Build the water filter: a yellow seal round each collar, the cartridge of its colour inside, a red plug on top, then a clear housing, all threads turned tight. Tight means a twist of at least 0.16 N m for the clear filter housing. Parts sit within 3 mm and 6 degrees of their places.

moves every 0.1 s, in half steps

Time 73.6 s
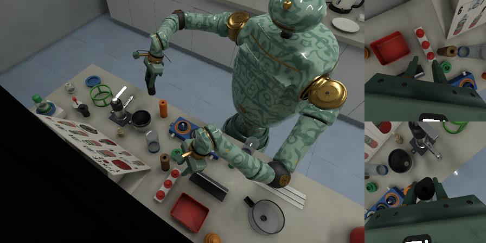C556 R464679431472595486452499588038e497641507 L502687324465593488468501595036e584670313

R585454450502478498500
R590476440502478498500
R590494432500478498500
R586508428500478498500
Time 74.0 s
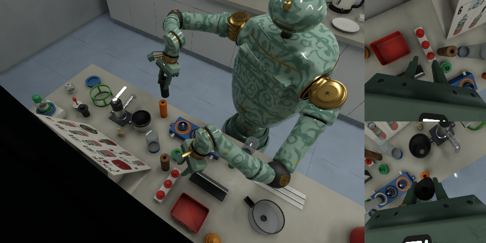C556 R482673418475595482439499579038e493637498 L502688324465593488468501595036e584670313

R582518428498478498500
R582524426498476498500
R578528426498476500500
R576530424498476500500
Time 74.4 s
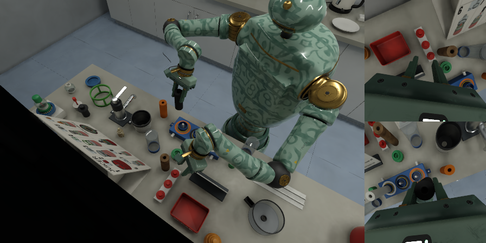C556 R499678403479595477426500567038e490641482 L502687324465593488468501595036e584669313

R574532424498476502500
R572534426498476502500e508540416
R568532432496476502500
R558528440496478502500
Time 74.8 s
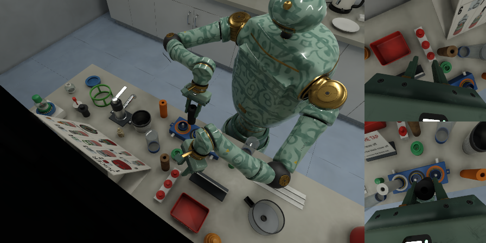C556 R513684388482595473417500555038e491648464 L502688324465593488468501595036e584670313

R545524453496482502500
R531522465498486502500
R518512482498492502500
R508502494498496500500
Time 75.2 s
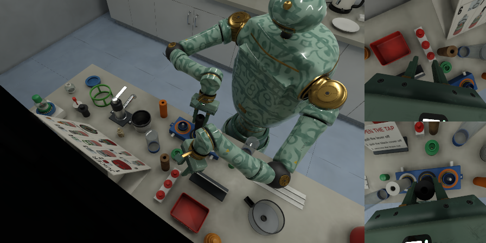C556 R521689379484594469410499544038e494653455 L502688324465593488468501595036e584670313

hold
hold
hold
hold
hold
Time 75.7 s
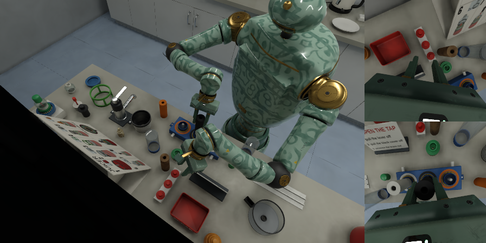C556 R522689379485594469410500544038e494653456 L502688324465593488468501595036e584670313

R500502502
R498504504
R500508504
R500508502
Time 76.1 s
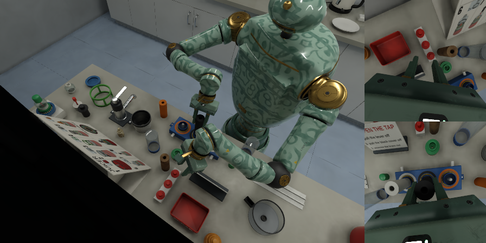C556 R521690379485594469410500544038e494654456 L502688324465593488468501595036e584670313

R500510500
R500510500
R502510502
R502510502
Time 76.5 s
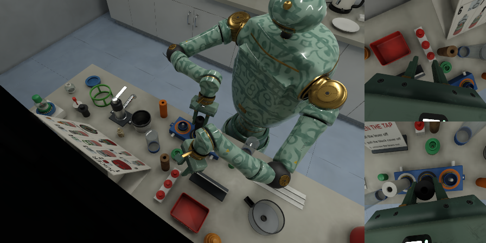C556 R522693379485594468410500544038e494656457 L502687324465593488468501595036e584670313

R500512502
R500514502
R500512502
R500510504
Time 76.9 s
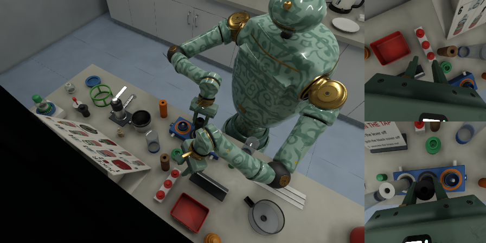C556 R522695379485594468410501544038e495658458 L502688324465593488468501595036e584670313

R498510504
R498512504
R498512502
R498512502
